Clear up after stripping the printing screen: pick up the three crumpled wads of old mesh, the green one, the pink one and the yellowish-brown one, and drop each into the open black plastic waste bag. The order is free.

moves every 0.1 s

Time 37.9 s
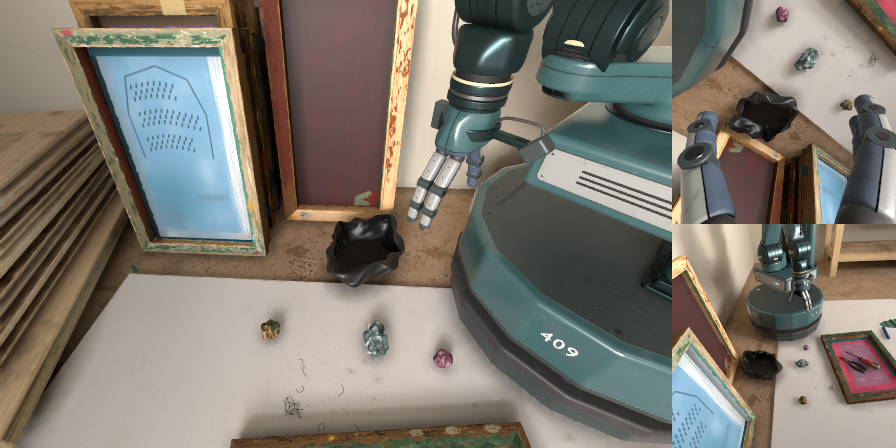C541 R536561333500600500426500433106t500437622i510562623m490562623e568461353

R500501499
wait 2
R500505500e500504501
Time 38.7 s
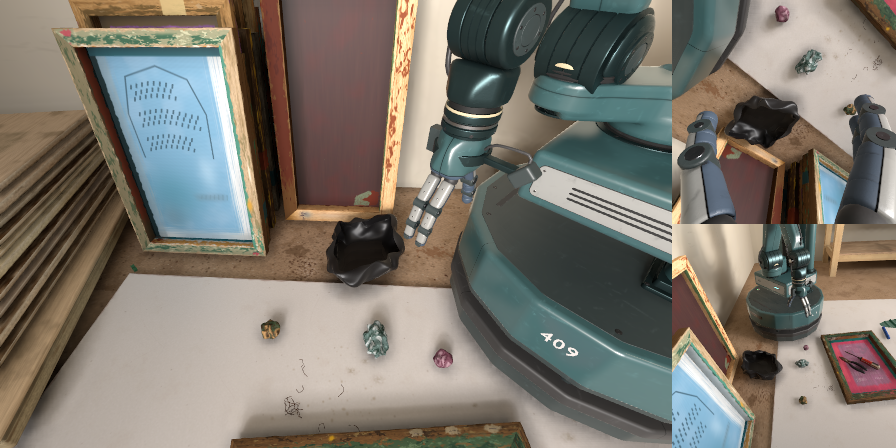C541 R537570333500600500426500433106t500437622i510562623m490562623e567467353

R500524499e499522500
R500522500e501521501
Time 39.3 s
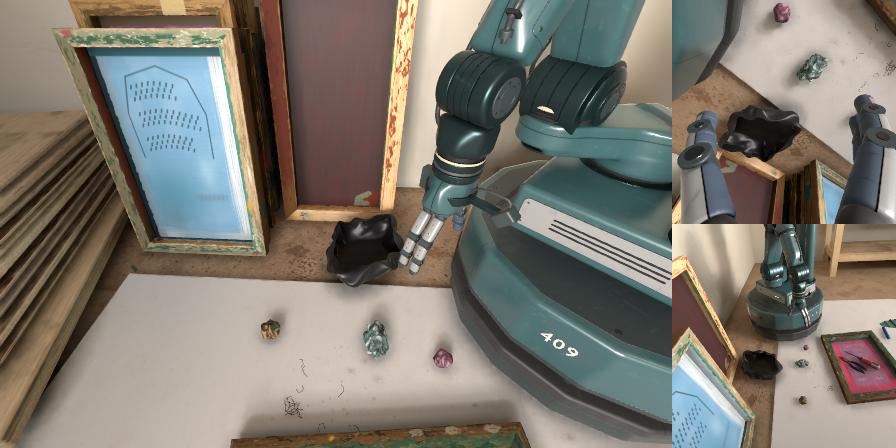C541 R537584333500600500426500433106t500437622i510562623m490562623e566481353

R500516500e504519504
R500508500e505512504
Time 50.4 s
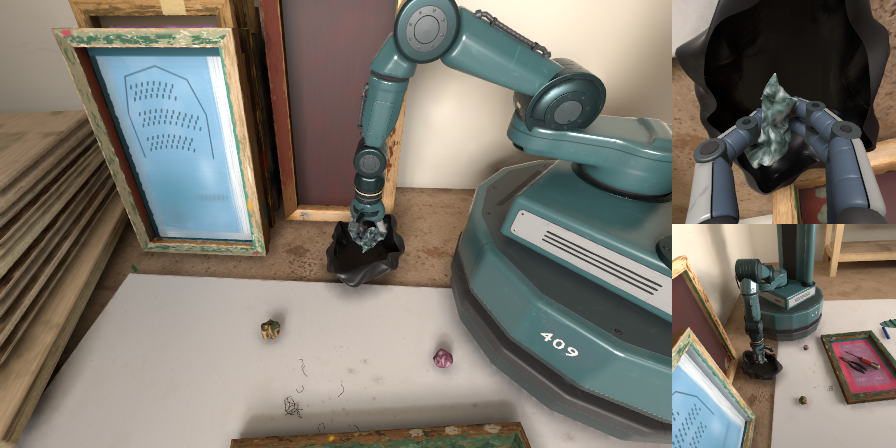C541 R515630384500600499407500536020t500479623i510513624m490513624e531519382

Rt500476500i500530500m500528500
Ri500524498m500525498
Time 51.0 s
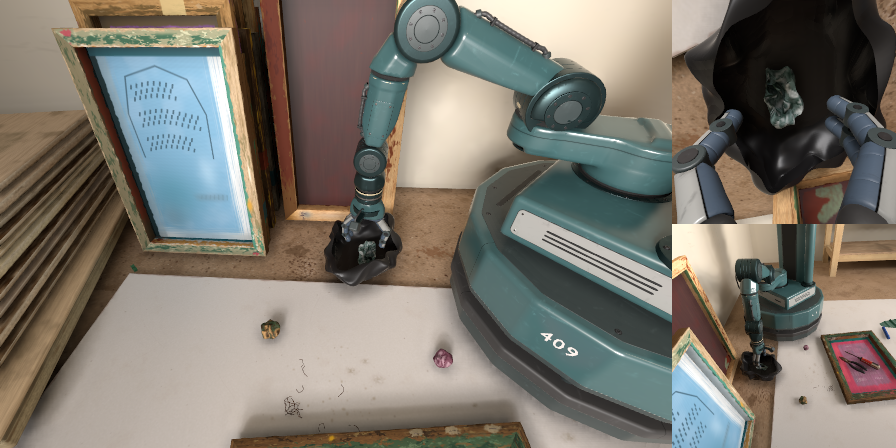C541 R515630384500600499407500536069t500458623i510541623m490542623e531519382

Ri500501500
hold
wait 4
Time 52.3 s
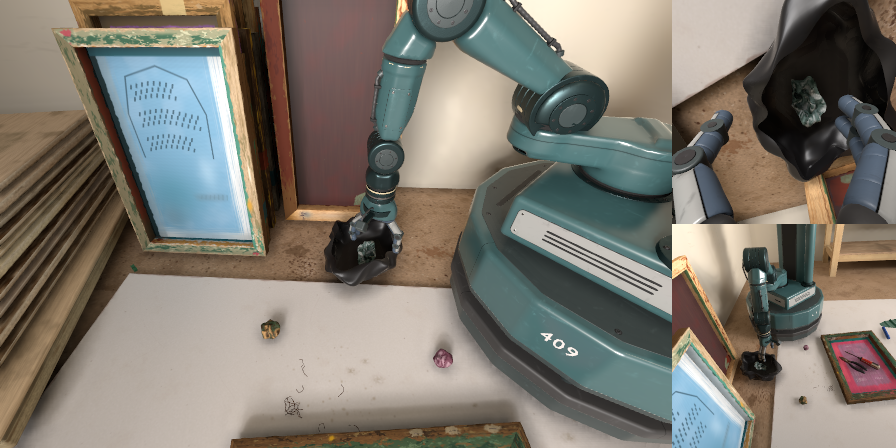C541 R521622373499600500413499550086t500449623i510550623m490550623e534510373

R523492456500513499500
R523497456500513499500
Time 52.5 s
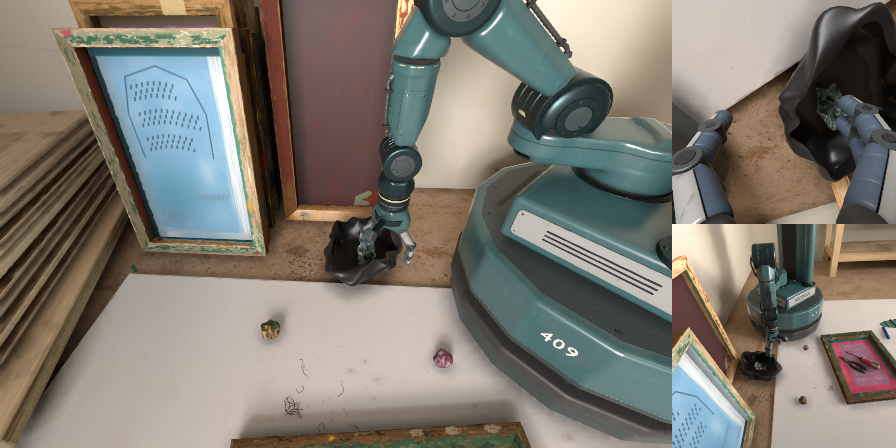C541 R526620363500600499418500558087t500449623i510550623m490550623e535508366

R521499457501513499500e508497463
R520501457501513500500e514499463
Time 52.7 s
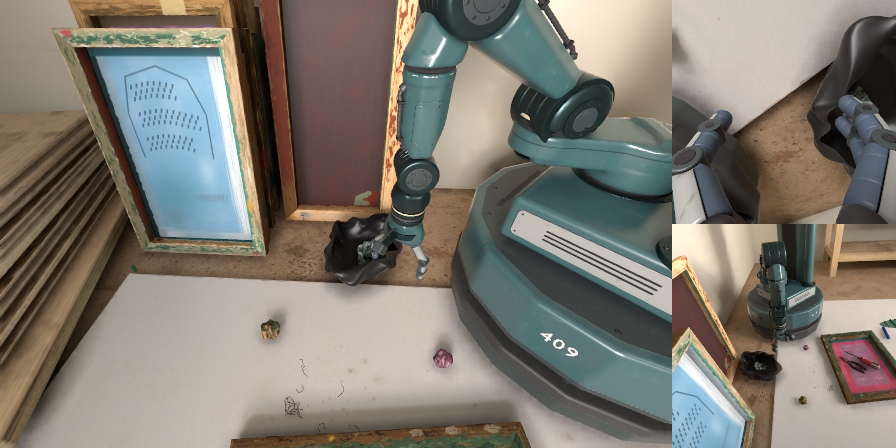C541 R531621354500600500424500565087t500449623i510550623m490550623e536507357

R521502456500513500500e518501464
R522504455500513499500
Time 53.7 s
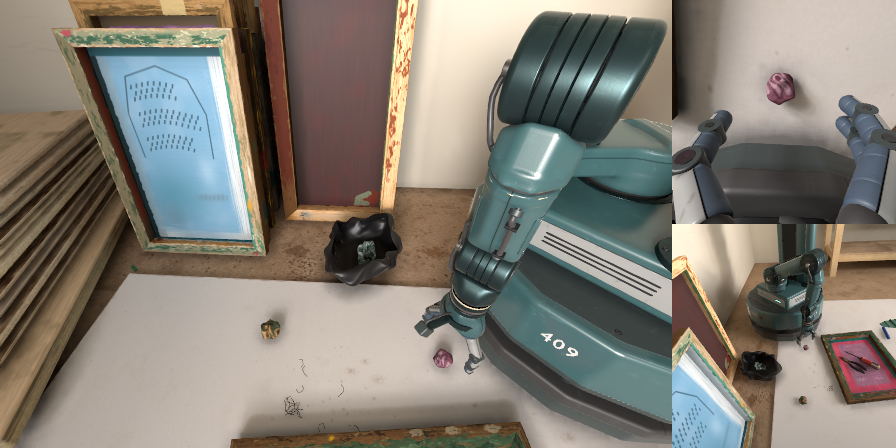C541 R550633319500600501455499589087t500449623i510550623m490550623e548519316

hold
hold
R500501500
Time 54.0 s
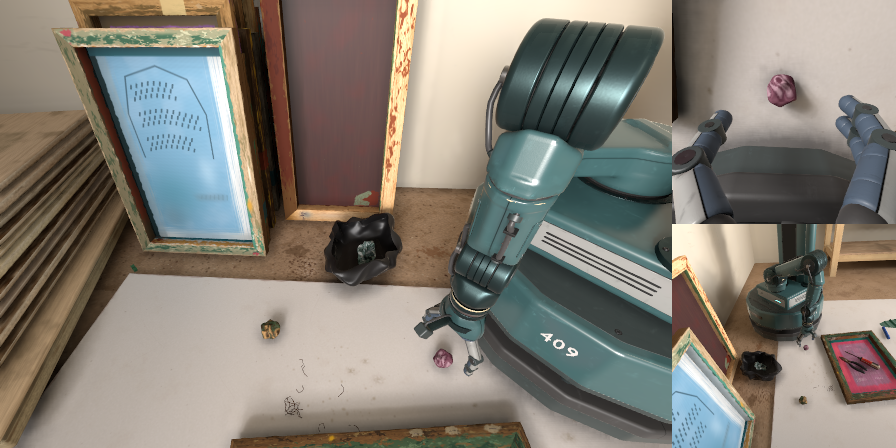C541 R550634319500600501456499590087t500449623i510550623m490550623e548520316

Rt500503500i500498500m500497500
R500509500500501500500t500512500i500489500m500488500
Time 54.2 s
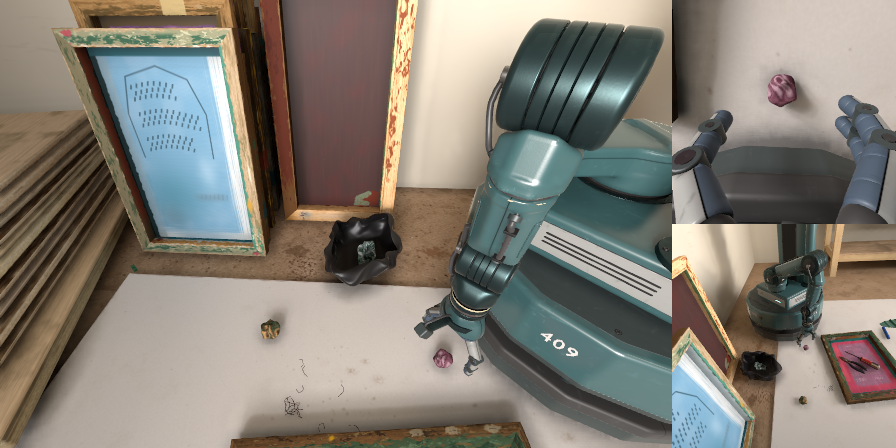C541 R550634319500600501456499590086t500450623i510550623m490550623e548520316

R500519500499501500500i500488500m500487500
R500524500i500488500m500487500
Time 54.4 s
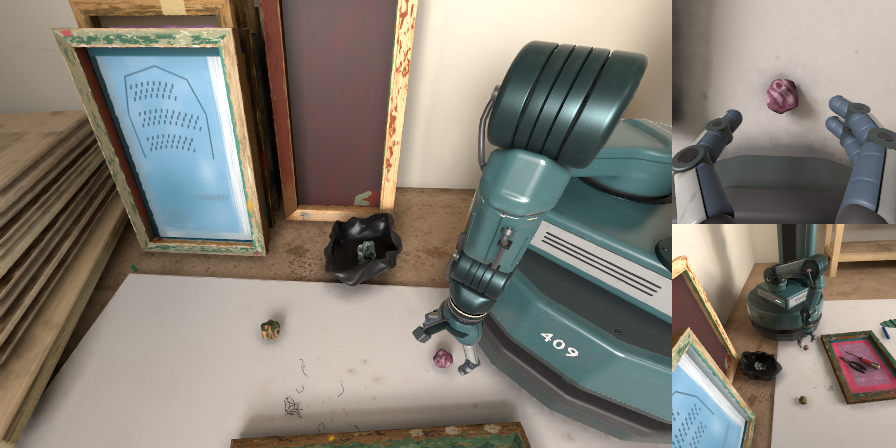C541 R550638319500600500456500590067t500459623i510541623m490540623e547524315

R500525500t500505499i500488500m500488500
R500520500i500488500m500488500
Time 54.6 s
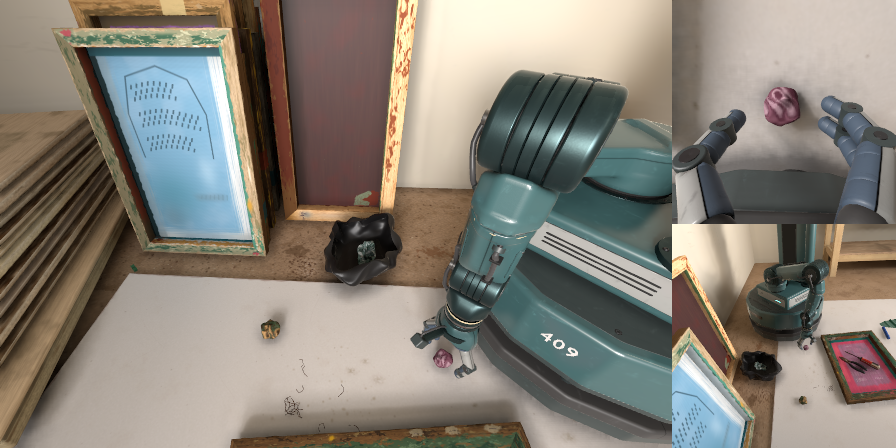C541 R550643319500600500456500590058t500462622i510534623m490534623e546529314

R500514500t500505500i500488500m500488500
R500508500t500507500i500488500m500488500
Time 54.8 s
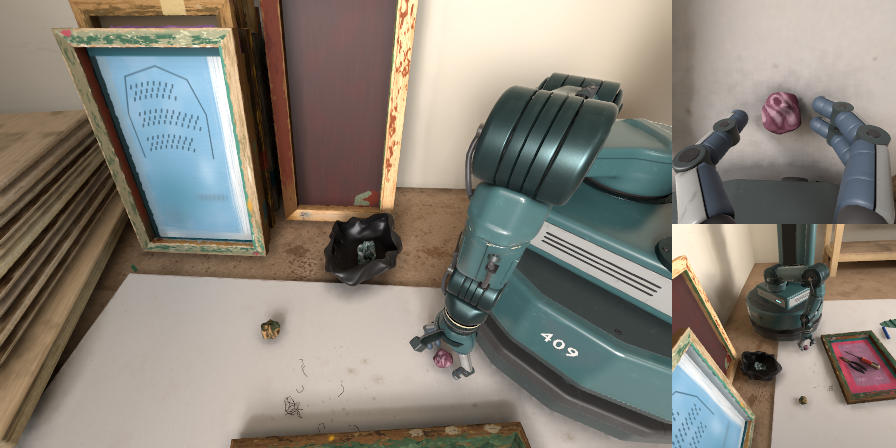C541 R550646319500600500456500590049t500464622i510528623m490527623e545532313

Rt500508500i500488500m500488500
Rt500512500i500488500m500488500
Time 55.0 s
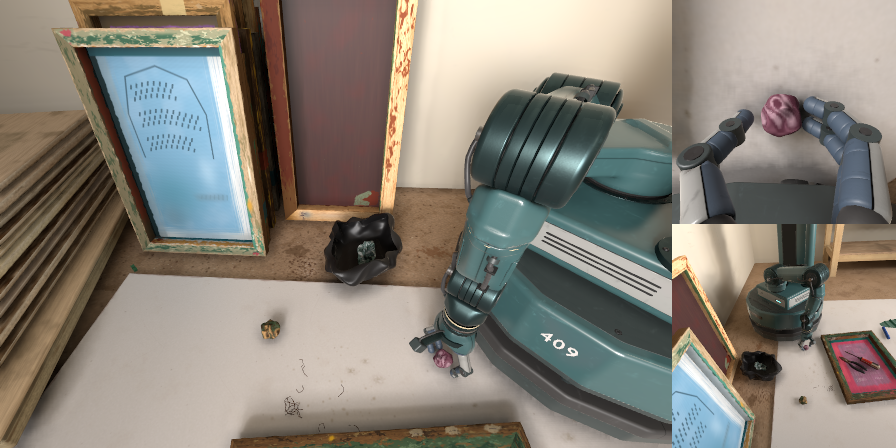C541 R550646319500600500456500590037t500469622i510521623m490520623e545533313

Rt500512500i500495500m500495500
Rt500512500i500494500m500495500
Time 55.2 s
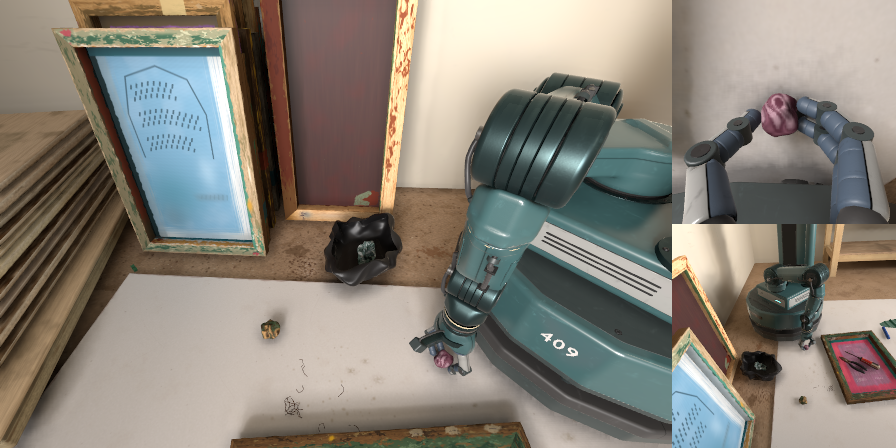C541 R550646319500600500456500590027t500476622i510517623m490516623e545533313

Rt500512500m500496500
Rt500508498i500491498m500492498
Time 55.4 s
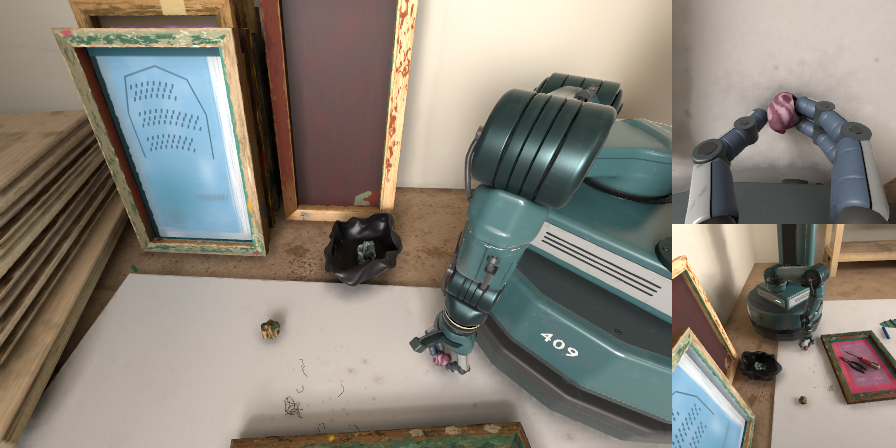C541 R550646319500600500456500590020t500481623i510515624m490515624e545533313

Rt500518493i500483494m500483494
Rt500522489i500478491m500478491
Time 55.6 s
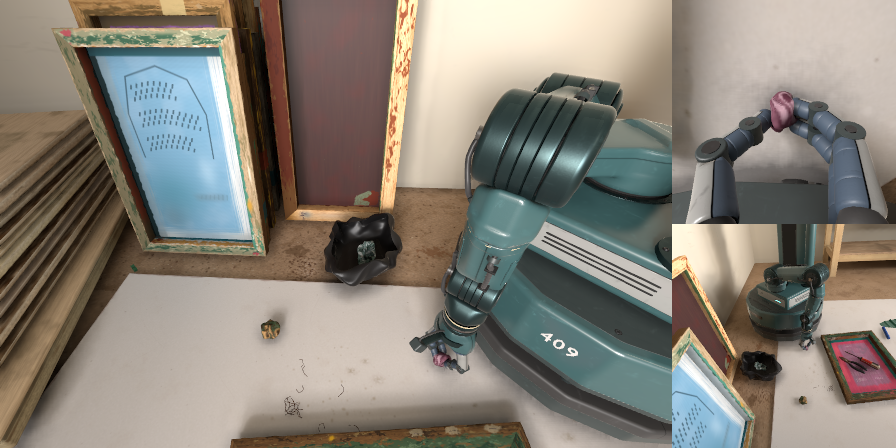C541 R550646319500600500456500590007t500487620i510508621m490508621e545533313

Rt500516492i500485494m500484494
Rt500510495i500490496m500489496
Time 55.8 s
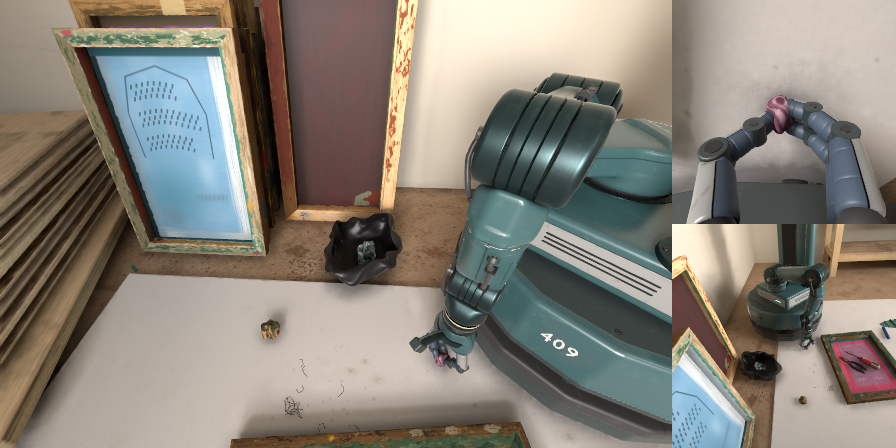C541 R550646319500600500456500590004t500488620i510506622m490506622e545533313

Rt500506498i500494498m500493498
Rt500505498i500495498m500494498
Rt500502500i500496499m500496499
Rt500501500i500497499m500497499
Rt500500501i500498500m500498500
Rt500499500i500499500m500499500
Rt500499500
Rt500499500i500499500
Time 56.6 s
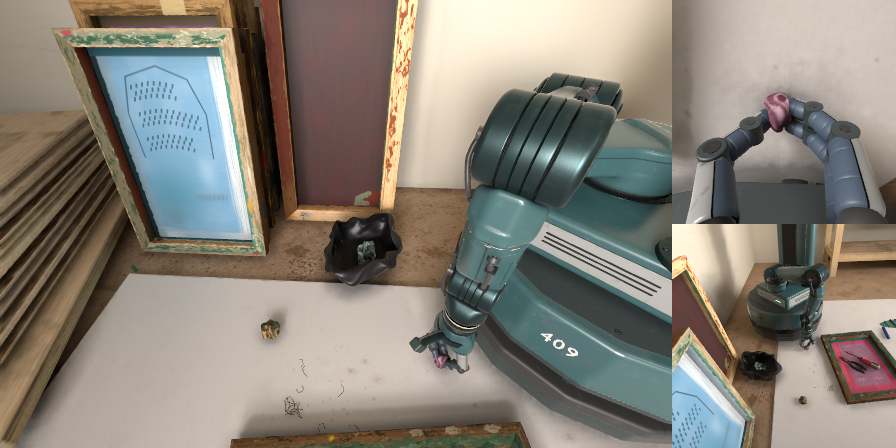C541 R550646319500600500456500590007t500485621i510507622m490506622e545533313

Rm500500501
R500500500t500499501i500500501
R500494500
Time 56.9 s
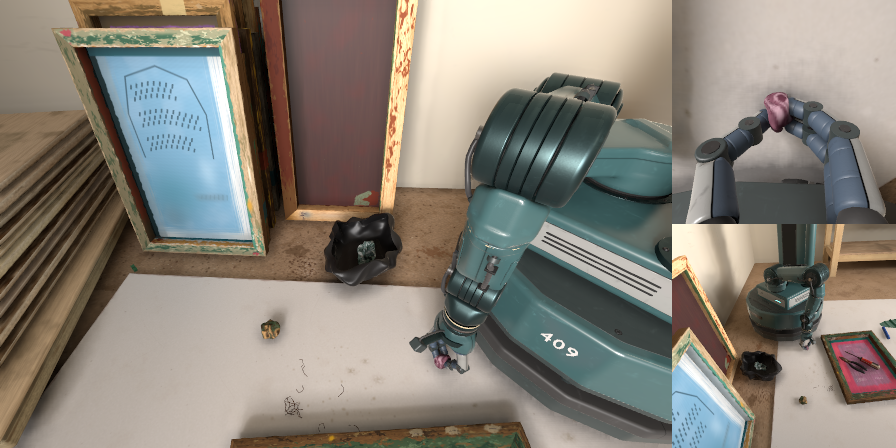C541 R550646319500600500456500590008t500485621i510507623m490507623e545532313

R500485501
R499474502500501500500
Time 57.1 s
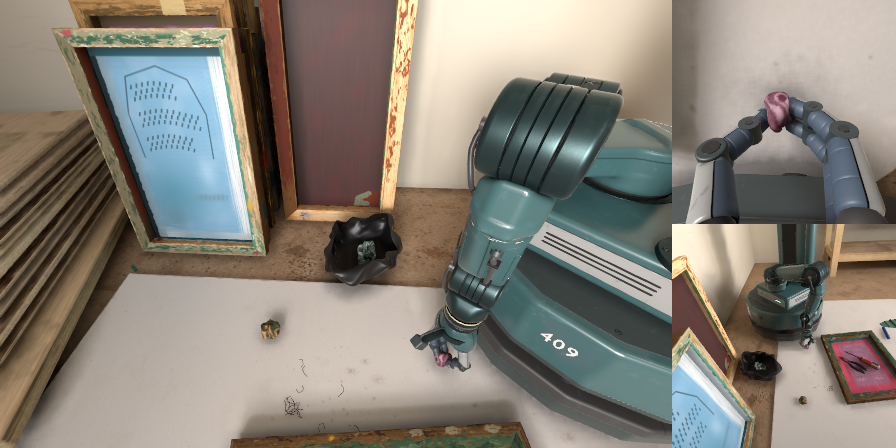C541 R550642319500600500456500590009t500484622i510507623m490507623e545529314

R497466505t500501500
R494458510500501500500
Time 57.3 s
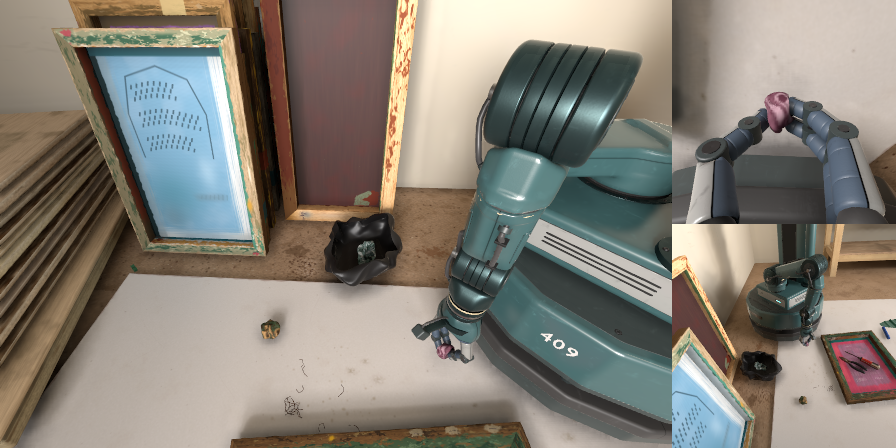C541 R549635320500600499457501590009t500484622i510507623m490507623e546521316

R491454516500501500500
R487456524501501500500
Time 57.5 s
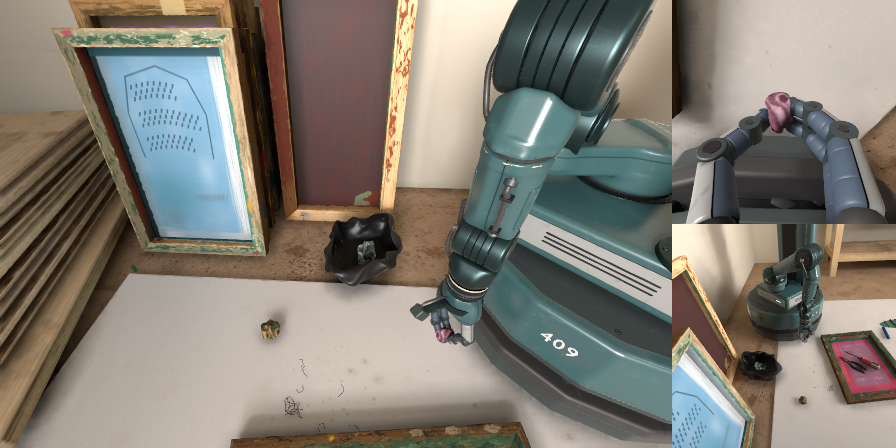C541 R547625323500600499458501591008t500484622i510507623m490507623e548511324

R483462531501501500500
R480470537e511475561
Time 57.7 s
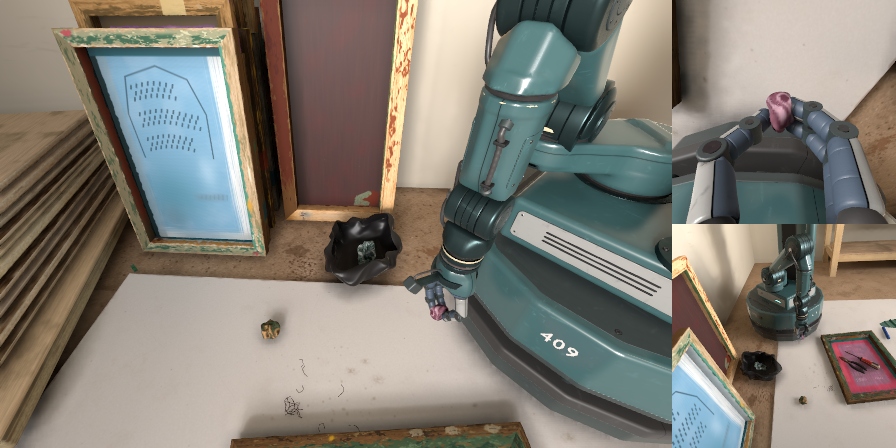C541 R544616329500600499458501591008t500484622i510507624m490507623e549503334

R478478541501501500500e511485560
R477486544500502500500
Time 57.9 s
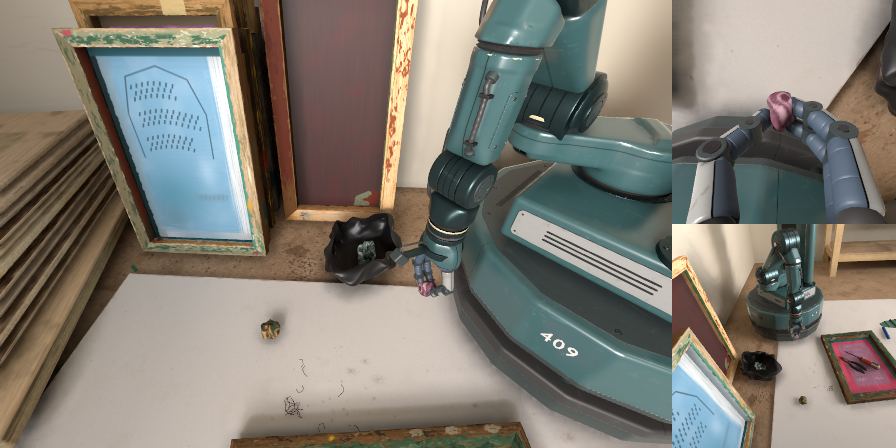C541 R539611338500600499459500591008t500484622i510507624m490507623e552499348

R476494546
R475502547
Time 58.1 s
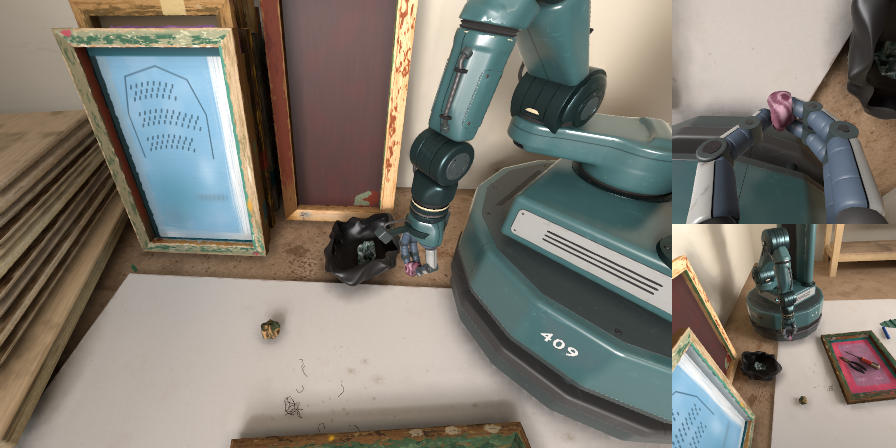C541 R534609348500600499460501592008t500484622i510507624m490507623e551499357

R475509547501501500500
R475515545
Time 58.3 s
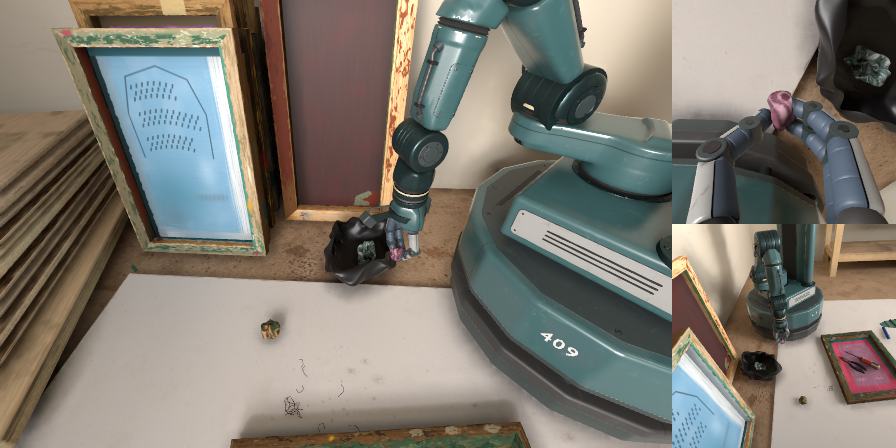C541 R528611358500600499461501592008t500484622i510507624m490507623e548501365

R476520543501501500500
R477526541
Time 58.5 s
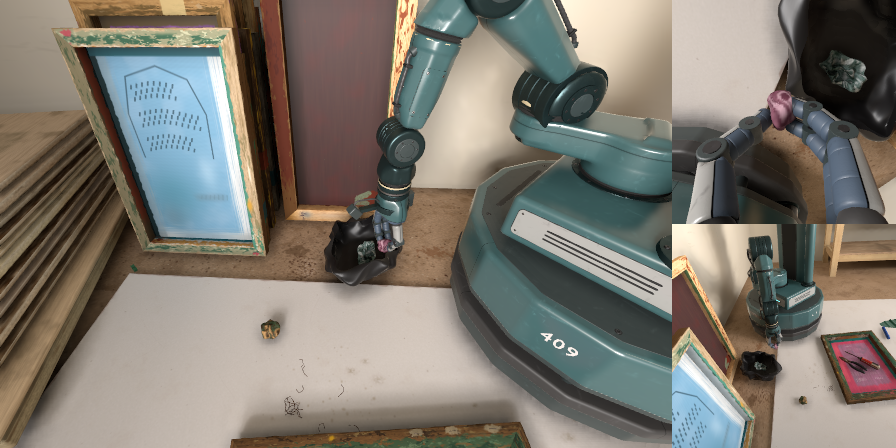C541 R523615367500600499461501592008t500484622i510507624m490507623e544505371

R480530538501501501500
R484530530500502501500
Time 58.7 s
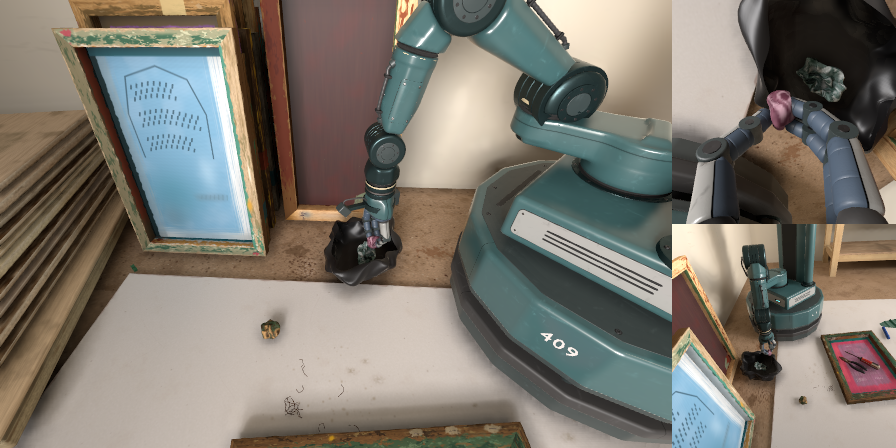C541 R519621376500600500462501592008t500484622i510507624m490507623e539511377

R488528522
R492523515
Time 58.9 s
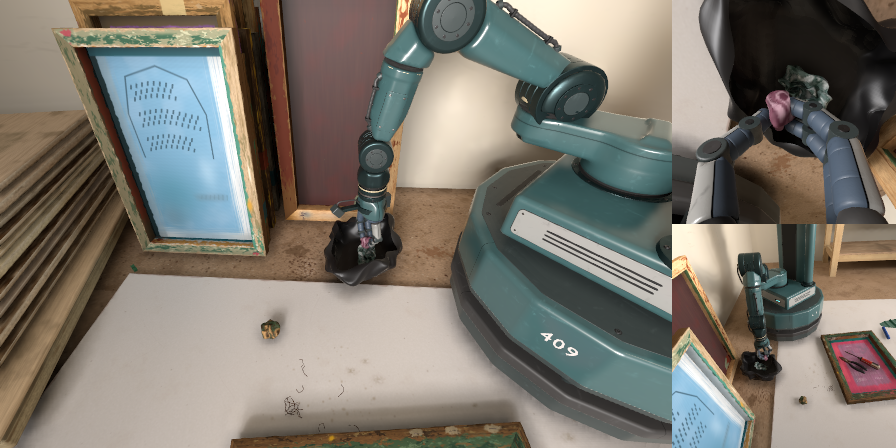C541 R516627381500600499463501593008t500484622i510507624m490507623e536517381

R495516510
R497508504
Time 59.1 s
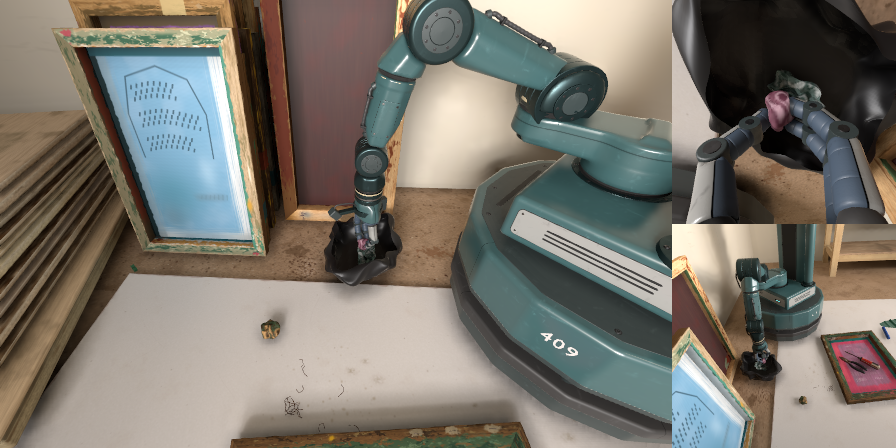C541 R515630383500600499463501593008t500484622i510507624m490507623e535520382

R499503501
R500501499501500500500
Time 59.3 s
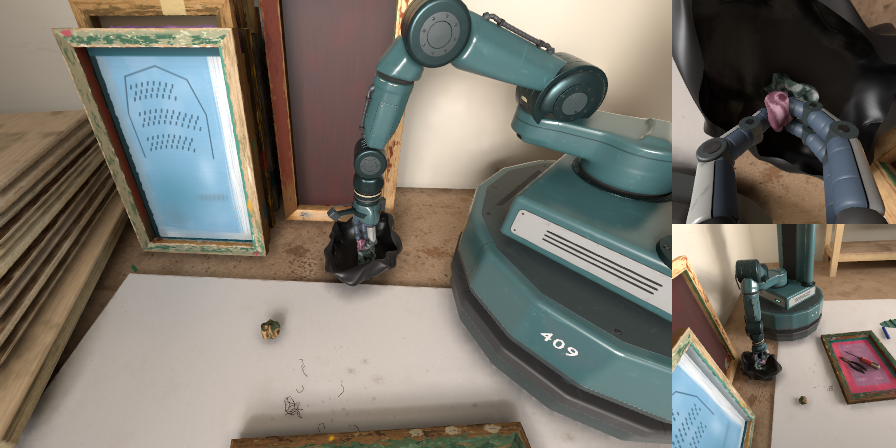C541 R514631383500600499463501593008t500484622i510507624m490507623e535521383

hold
hold
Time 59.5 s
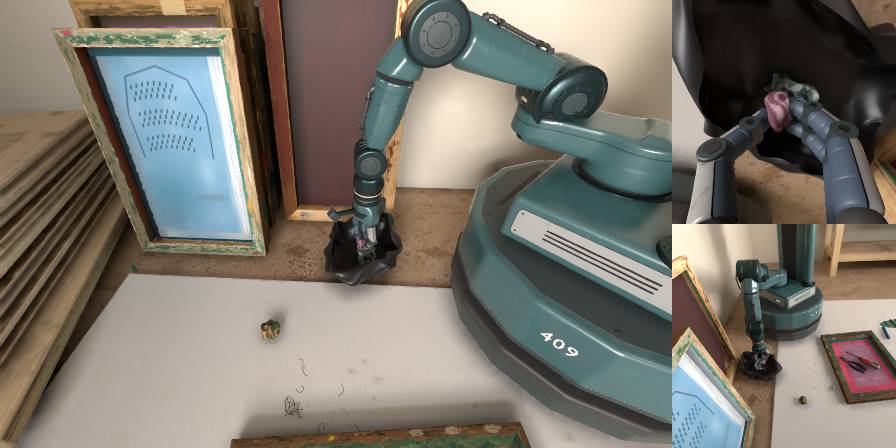C541 R514631383500600500463500593008t500484622i510507624m490507623e535521382

hold
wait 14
R500500500
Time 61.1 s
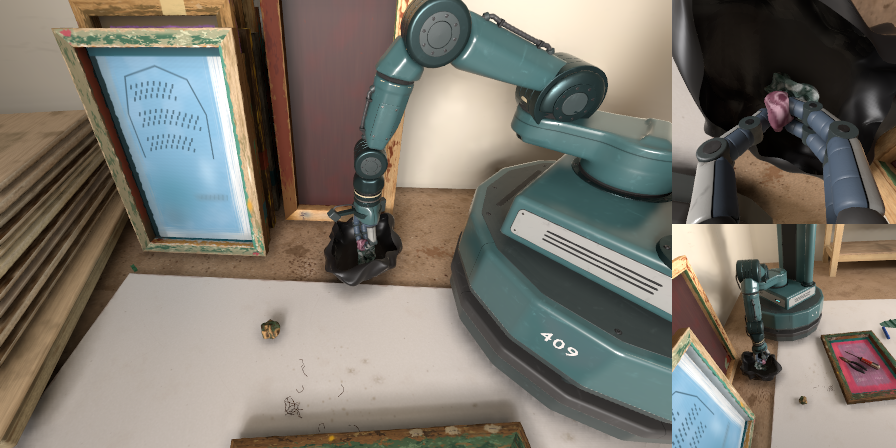C541 R514631383500600500463500593008t500484622i510507624m490507623e535521382

R500499500t500493501i500509501m500509501
Rt500481501i500524501m500524501
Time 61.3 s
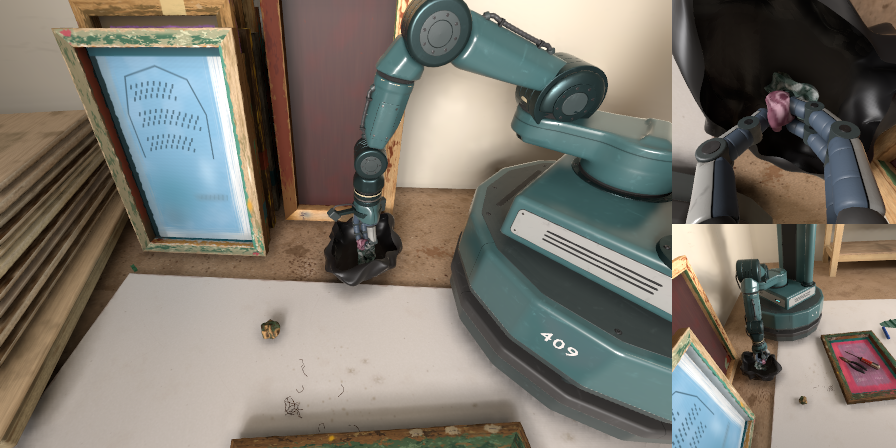C541 R514631383500600500463500593015t500481623i510511624m490510624e535520382

Rt500474500i500532500m500532500
Ri500527499m500527499
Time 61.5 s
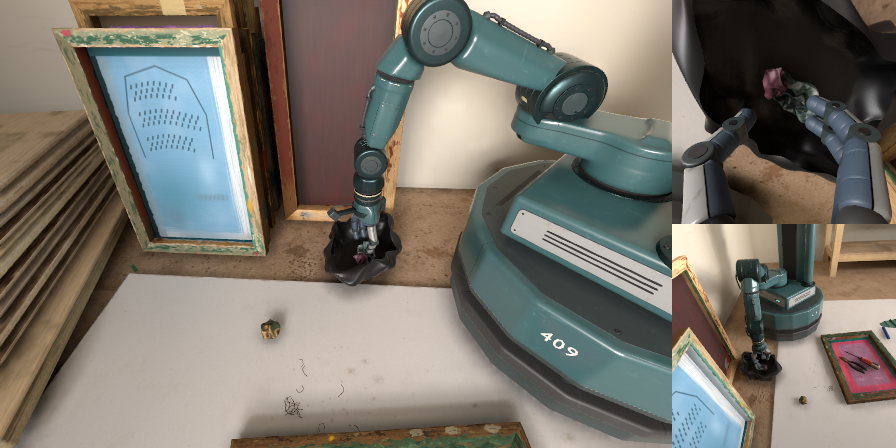C541 R514631383500600500463500593050t500465623i510530625m490530625e535520382

hold
Rm500508499
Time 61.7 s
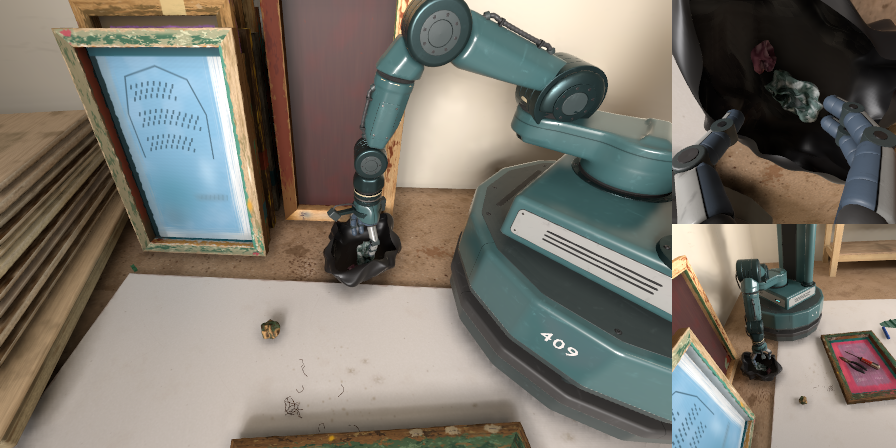C541 R514631383500600500463500593067t500459622i510539624m490539624e535520382

hold
hold
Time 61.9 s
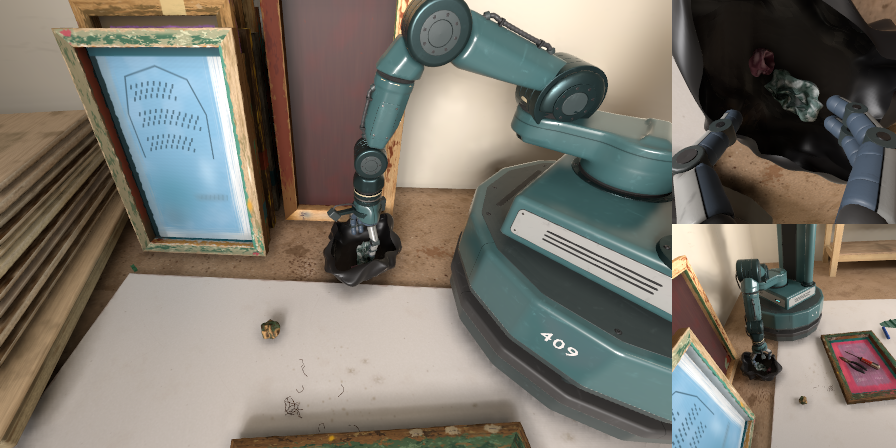C541 R514631383500600500463500593069t500458622i510541624m490541623e535520382

hold
hold
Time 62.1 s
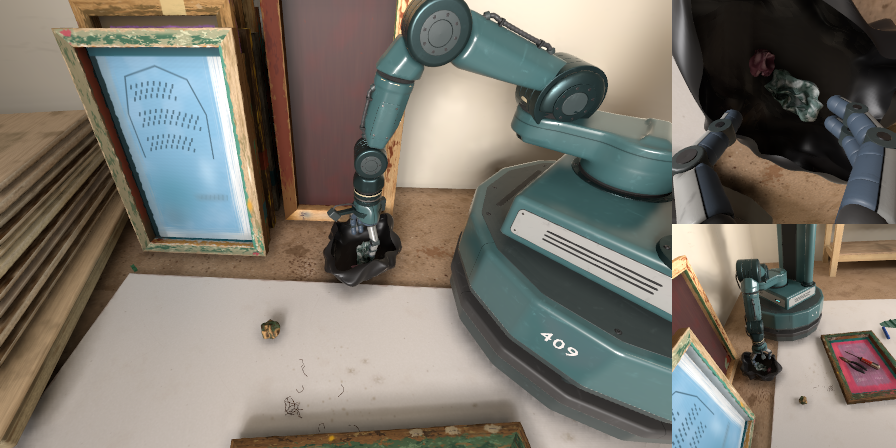C541 R514631383500600500463500593069t500458622i510541623m490541623e535520382

hold
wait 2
R498491497500501501500t500498500i500502500m500502500
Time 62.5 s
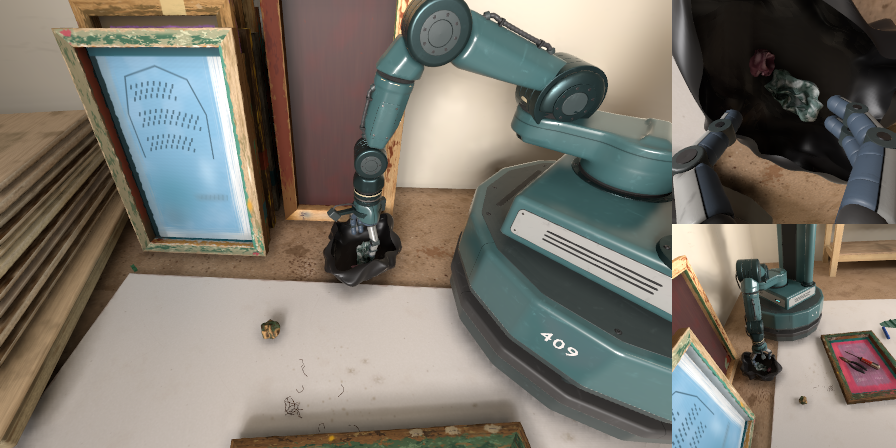C541 R514630383500600500463500593069t500458622i510541623m490541623e535520382

R494482493500501502500t500489500i500511500m500511500
R485478484499501503500t500488500i500513500m500512500
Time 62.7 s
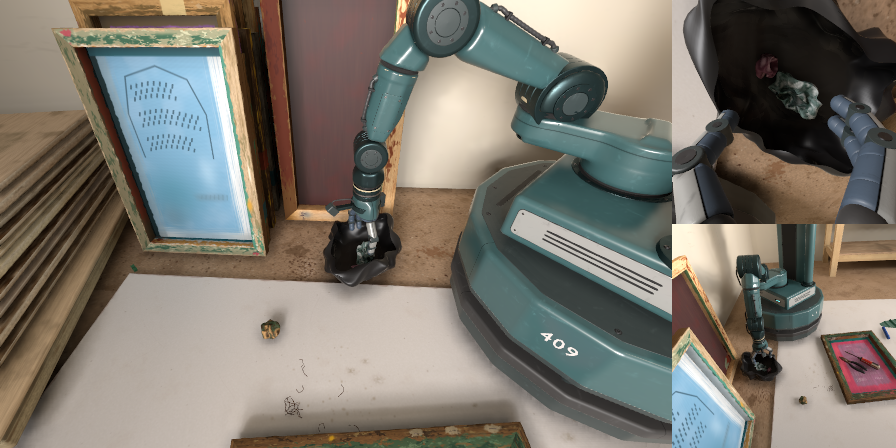C541 R512625381498600499464500593080t500452623i510547624m490547624e536517381

R476479475499501504500t500490500
R470483469499502505500
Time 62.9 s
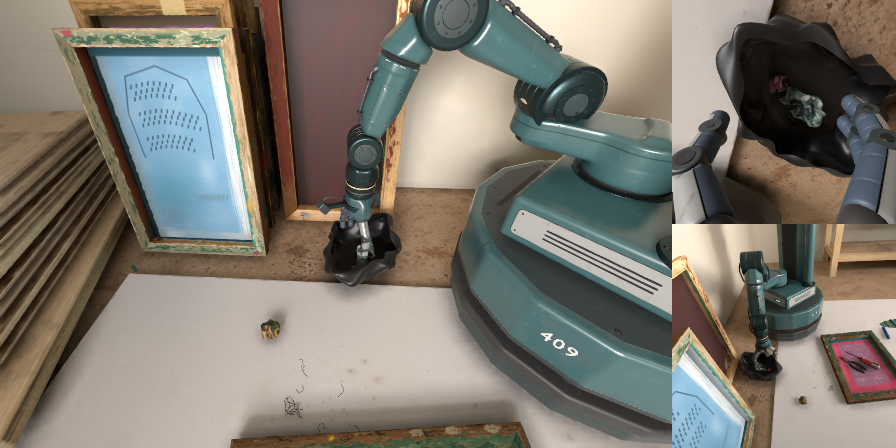C541 R507621375494600499465499594093t500446622i510553624m490553624e537514378

R467490466499502505500
R466495465499502505500
